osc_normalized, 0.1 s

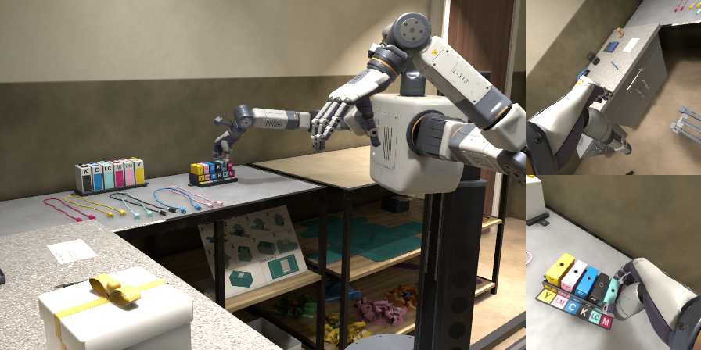R 549 -587 74, 14 6 -99, 43 -90 1, 31, tips 16 15 124, 15 77 125, 7 45 63, -10 43 56, -22 41 51. L 418 462 314, 0 0 -100, -100 0 0, 96, tips 15 12 123, 21 -106 124, 4 -106 125, -13 -107 122, -28 -104 102. Base. Camera 753 1340 458, -19 -96 -22, -98 19 0

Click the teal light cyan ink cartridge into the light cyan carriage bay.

[0.000, 0.000, 0.000, 0.000, 0.000, 0.000, 0.68, 0.000, 0.000, 0.000, 0.000, 0.000, 0.000, 0.000, 0.000, 0.000, 0.000, 0.000, 0.000, 0.000, 0.000, 0.000, 0.000, 0.000, 0.000, 0.000, 0.000, 0.000, -1.00, 0.000, 0.000, 0.000, 0.000, 0.000, 0.000, 0.000, 0.000, 0.000, 0.000, 0.000, 0.000, 0.000, 0.000, 0.000, 0.000, 0.000, 0.000]
